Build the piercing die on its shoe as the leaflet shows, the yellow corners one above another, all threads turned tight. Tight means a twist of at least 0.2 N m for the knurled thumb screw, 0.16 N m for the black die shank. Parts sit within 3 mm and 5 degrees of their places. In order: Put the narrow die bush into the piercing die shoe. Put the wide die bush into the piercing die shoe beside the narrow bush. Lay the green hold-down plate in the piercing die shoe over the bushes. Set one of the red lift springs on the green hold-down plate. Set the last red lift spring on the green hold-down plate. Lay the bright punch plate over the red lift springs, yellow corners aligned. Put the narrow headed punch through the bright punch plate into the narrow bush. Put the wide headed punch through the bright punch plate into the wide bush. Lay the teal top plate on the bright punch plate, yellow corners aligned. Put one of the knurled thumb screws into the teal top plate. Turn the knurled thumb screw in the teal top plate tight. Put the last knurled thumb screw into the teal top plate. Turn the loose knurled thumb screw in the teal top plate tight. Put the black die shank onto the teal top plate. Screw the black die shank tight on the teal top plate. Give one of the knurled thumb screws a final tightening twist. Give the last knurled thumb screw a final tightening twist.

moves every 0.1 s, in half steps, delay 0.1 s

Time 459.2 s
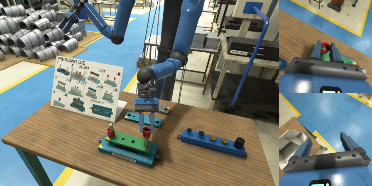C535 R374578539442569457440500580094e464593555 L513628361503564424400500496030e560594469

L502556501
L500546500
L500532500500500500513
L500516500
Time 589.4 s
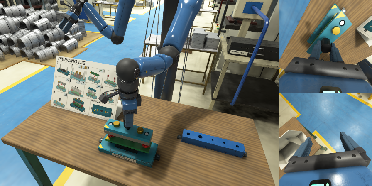C535 R374578539442569457440500580094e464593555 L494621369500600500479500598031e539576435

L503506499
L503508499503500499500
L500506500
L500502500500500500500
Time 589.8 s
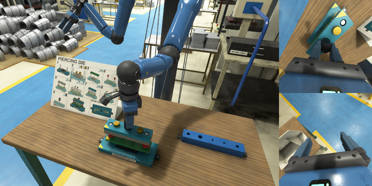C535 R374578539442569457440500580094e464593555 L495623369500600501479499598031e539576435

hold
hold
L501502498500548500500
L499502497500596500500
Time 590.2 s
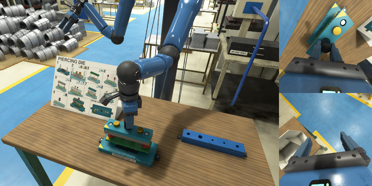C535 R374578540442569457440500580094e464593555 L495623369500600500484500599031e539577435

L499502497500610500500
L499504497500612500500
L498504499500612500500
L498504499500612500500
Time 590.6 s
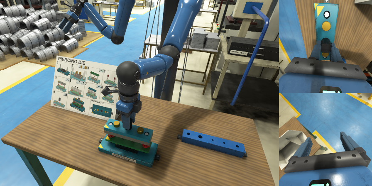C535 R374578540442569457440500580094e464593555 L495623369500600500564500577031e539576434

L498504499500612500500
L497504501500614500500
L497504501502614501500
L499504502502612501500
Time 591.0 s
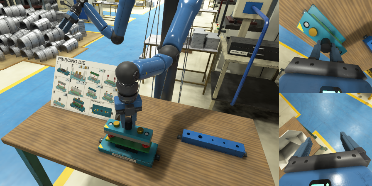C535 R374578539442569457440500580094e464593555 L494623368500600500600500502031e538575434

L499504502502612501500
L499504502502614501500
L501502503502614501500
L501502503502612501500
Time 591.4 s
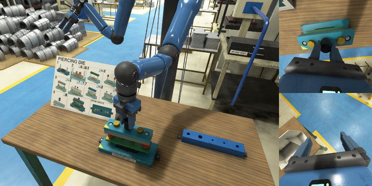C535 R374578540442569457440500580094e464593555 L493623369500600500566500425031e538576434

L501504503502612501500
L502504504502612501500
L503504502502612501500
L503504502502614501500
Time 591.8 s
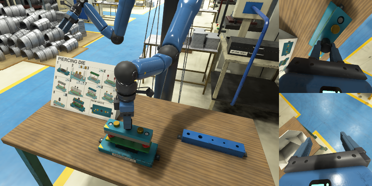C535 R374578540442569457440500580094e464593555 L493623369500600500486500401031e538576435

L503504502502612501500
L504504501502612501500
L504502501502614501500
L504502501502612501500
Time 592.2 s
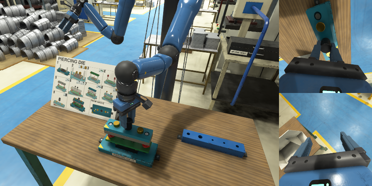C535 R374578540442569457440500580094e464593555 L494623370500600500415500447031e538576435

L506502499502612501500
L504504498502604501511
L504504498502566501500
hold
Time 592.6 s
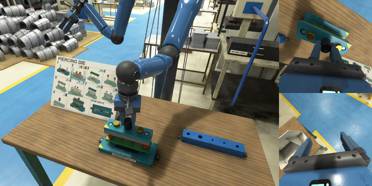C535 R374578540442569457440500580094e464593555 L494623370500600500403500523031e539577435

L501504498
hold
L500500500500500500500
L500498500500492500500
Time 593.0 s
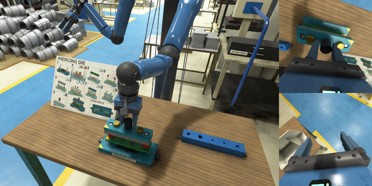C535 R374578539442569457440500580094e464593555 L494624370500600501404499527042e539577435

L499498502500450500500
L499498502500406500500
L497500501501388498500
L497500498501384498500
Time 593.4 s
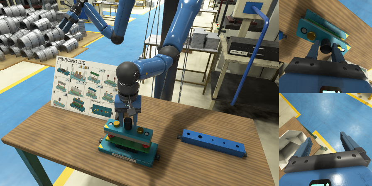C535 R374578540442569457440500580094e464593555 L494624370500600500402500479042e539576435

L497500498500384500500
L498500499500384500500
L500500500501384498500
L501498498501384498500
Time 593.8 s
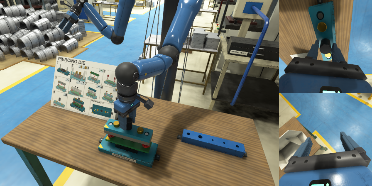C535 R374578539442569457440500580094e464593555 L493624369500600501455500411042e538576434

L499500497500384500500
L499500497498384499500
L501500498501384498500
L501498498500384500500
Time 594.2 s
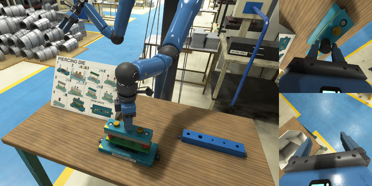C535 R374578539442569457440500580094e464593555 L493624369500600500541500409042e538576434

L504498498500384500500
L503500499500384500500
L503500499501384498500
L503500499501384498500
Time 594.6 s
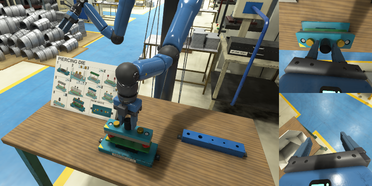C535 R374578539442569457440500580094e464593555 L494624369500600500597500475042e538576434

L503498499500384500500
L503500502500384500500
L503500502500384500500
L503500502498384499500
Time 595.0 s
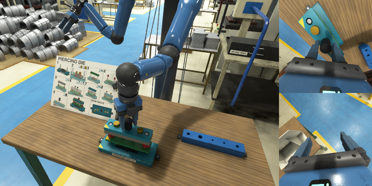C535 R374578539442569457440500580094e464593555 L494624369500600501580500560042e539576434

L502500501501384498500
L501500503500384500500
L501498503500384500500
L501500503500392500460
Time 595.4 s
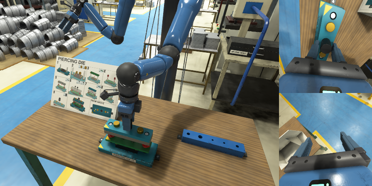C535 R374578539442569457440500580094e464593555 L495624369500600500503500600042e539577435

L500498500500432500460
L499500502500478500460
hold
L501500498500500500468
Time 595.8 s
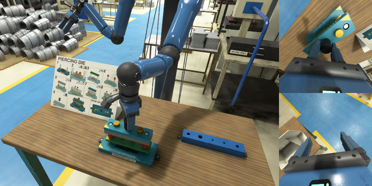C535 R374578539442569457440500580094e464593555 L495624369499600500463499593032e539577435

hold
L501500498500508500500
L501500498500550500500
L501500498500594500500
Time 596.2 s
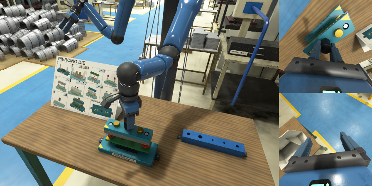C535 R374578540442569457440500580094e464593555 L495624369500600500471499596032e539577435

L501500498500612500500
L499500497500616500500
L499500497500616500500
L499500497499616502500
